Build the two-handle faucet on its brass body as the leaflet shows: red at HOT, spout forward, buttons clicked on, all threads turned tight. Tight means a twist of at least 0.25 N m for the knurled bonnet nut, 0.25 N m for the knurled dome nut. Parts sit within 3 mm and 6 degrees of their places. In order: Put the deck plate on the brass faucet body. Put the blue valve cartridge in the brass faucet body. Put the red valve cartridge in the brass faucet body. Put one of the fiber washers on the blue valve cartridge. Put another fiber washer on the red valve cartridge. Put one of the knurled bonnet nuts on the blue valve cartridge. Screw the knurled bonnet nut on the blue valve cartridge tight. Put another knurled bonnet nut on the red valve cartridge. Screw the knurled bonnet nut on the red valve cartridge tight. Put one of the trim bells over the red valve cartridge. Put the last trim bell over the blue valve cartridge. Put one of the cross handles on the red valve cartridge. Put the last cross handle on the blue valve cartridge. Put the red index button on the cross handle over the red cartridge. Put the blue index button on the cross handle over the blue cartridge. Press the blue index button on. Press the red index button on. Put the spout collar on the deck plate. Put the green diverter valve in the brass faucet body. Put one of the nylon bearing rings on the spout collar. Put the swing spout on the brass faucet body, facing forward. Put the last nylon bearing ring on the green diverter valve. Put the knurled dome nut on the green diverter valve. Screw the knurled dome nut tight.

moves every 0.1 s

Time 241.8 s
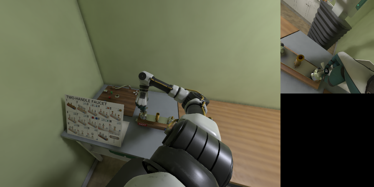C542 R506633354500600500477500403010t516528624i515562625m507545563r490543556l478542551e568589328 E452542

hold
R500498499
hold
hold
hold
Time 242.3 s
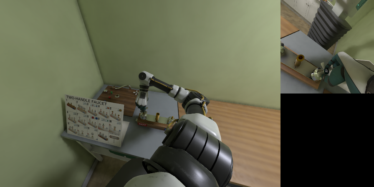C542 R506633354500600500477500403010t516528624i515562625m507545563r490543556l478542551e568588329 E452542

R499500499500503500500
R499501498500506500500
R500503498
R499504499
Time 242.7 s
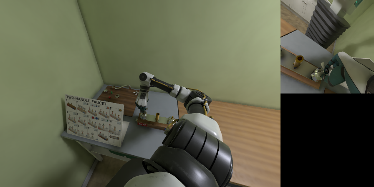C542 R506635354500600500472500404010t516528624i515562625m507545563r490543556l478542551e569587328 E452542

R499504499
R499503499
hold
hold
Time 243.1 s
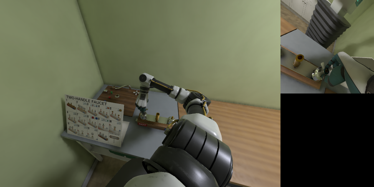C542 R506636354500600500472500404010t516528624i515562625m507545563r490543556l478542551e569588328 E452542

hold
R499504499
R499510499
R499510499
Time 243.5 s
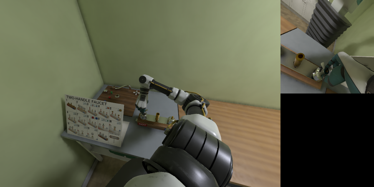C542 R506639354500600500472500404010t516528624i515562625m507545563r490543556l478542551e568591327 E452542

R500507499t500509498i501491498
R500503499t500503499i500497499
Rt500499500i500501500
R499499499t500497500i500503500
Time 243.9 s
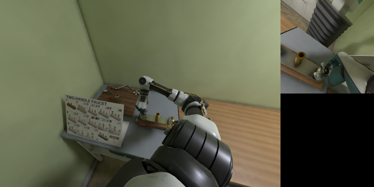C542 R506641354500600500472500404013t516527624i515563625m507545563r490543556l478542551e568592326 E452542

Rt501495500i500505500
Rt500494500i500508500m500498503r500498504l500498504
Rt500497500i500506500m500499506l500499503
Rt499499500m500498508r500498507l501498506
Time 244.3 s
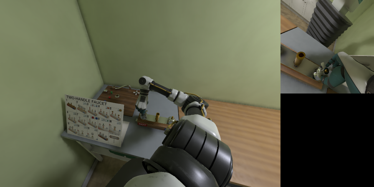C542 R506641354500600500472500404021t516522624i515571625m507543567r490541559l478541554e568593326 E452542

Rt499501500m500500506r500499504l500500503
Rm499500505r500500504l500500503
Rr500500502l500500502
Rr500500502
Rr500500502
